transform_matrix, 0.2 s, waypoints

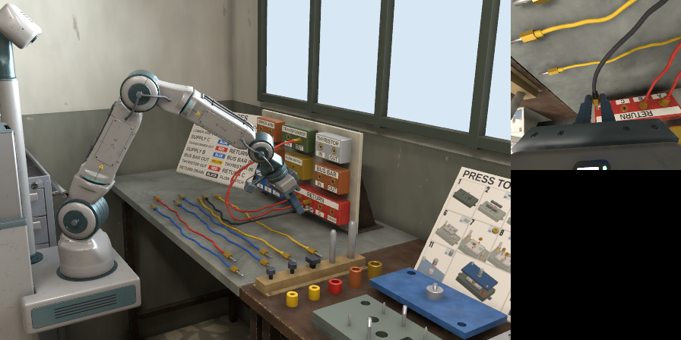R 615 -231 101, 52 -8 -85, 16 99 0, 15. Base. Camera -266 -1459 611, 50 83 -25, 86 -51 0
matrix: -0.841 0.158 0.518 0.615 0.136 0.987 -0.081 -0.231 -0.524 0.002 -0.852 0.101; gripper: 0.015
base: 0.000 0.000 0.000

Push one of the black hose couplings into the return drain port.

matrix: -0.850 0.028 0.526 0.636 0.028 1.000 -0.009 -0.228 -0.526 0.007 -0.851 0.092; gripper: 0.000
